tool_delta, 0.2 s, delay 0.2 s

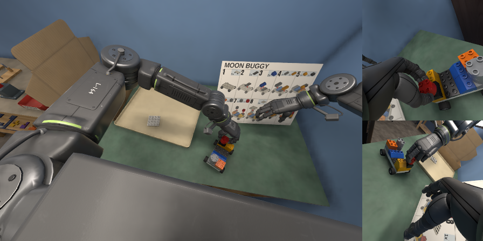R 375 439 270, 0 100 0, -99 0 12, 80, tips 13 -7 104, 18 85 106, 3 85 106, -11 86 102, -23 82 89. L 189 484 198, -1 100 -2, -94 -1 34, 24, tips 13 -19 104, 20 -56 105, 6 -56 105, -8 -35 47, -18 -35 43. Camera 577, 0 86 52, 100 0 0

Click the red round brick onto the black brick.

R500500500500500500501t500500500i500501500m500500500r500500500l499503498 L500500510500500500484t504463483i497519493m499517493r500501501l500500500
